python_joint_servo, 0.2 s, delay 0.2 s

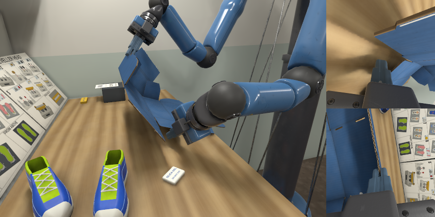R joints -13 26 113 11 -98 -78, 626 -41 267, 58 34 -74, 79 0 61, 3. L joints 18 11 89 49 -92 11, 549 188 50, 29 -70 -65, 25 -60 76, 0. Torso joints 726. Base. Camera 698 667 322, -23 -91 -35, -96 26 -3
right.servo_j([-0.235, 0.449, 1.974, 0.195, -1.709, -1.354])
right.gripper.move(0.003)
left.servo_j([0.308, 0.186, 1.551, 0.858, -1.612, 0.184])
left.gripper.move(0.000)
torso.move(0.726)
base.move(0.000, 0.000, 0.000)

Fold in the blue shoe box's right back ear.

right.servo_j([-0.236, 0.447, 1.974, 0.196, -1.701, -1.352])
right.gripper.move(0.000)
left.servo_j([0.257, 0.132, 1.771, 0.855, -1.680, 0.344])
